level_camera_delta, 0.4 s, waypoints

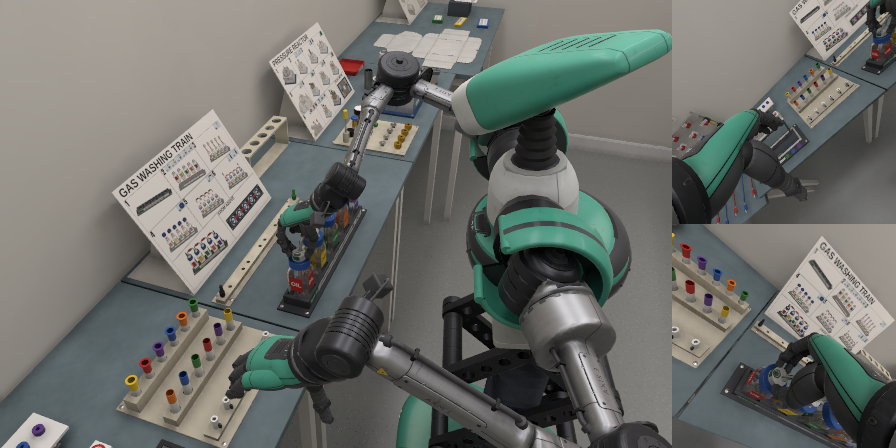R -95 762 882, 0 100 0, -94 0 35, 23, tips 15 25 124, 24 63 125, 6 62 125, -10 40 61, -21 39 57. L -74 610 415, 1 100 0, 86 -1 -50, 96, tips 15 12 123, 21 -106 124, 4 -106 125, -13 -107 122, -28 -104 102. Base. Camera 908, -1 62 79, 100 2 0

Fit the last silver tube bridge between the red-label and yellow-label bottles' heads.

R500501500500492500499t500499500i500501500m500500500r500500501l500500500 L500500500 B500500500
